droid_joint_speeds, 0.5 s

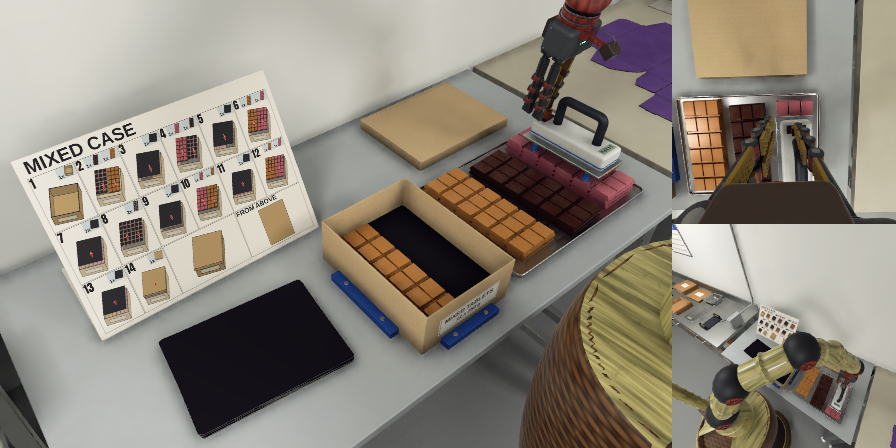R joints 38 29 34 78 9 33 -47, 560 -385 139, 14 0 -99, 1 -100 0, 32. Torso joints 367. Base. Camera -6 545 778, 58 -43 -69, -60 -80 -1

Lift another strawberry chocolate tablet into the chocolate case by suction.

[0.06, -0.01, -0.04, -0.02, -0.05, 0.09, -0.02, 0.76, 0.000, 0.000, 0.000, 0.000]
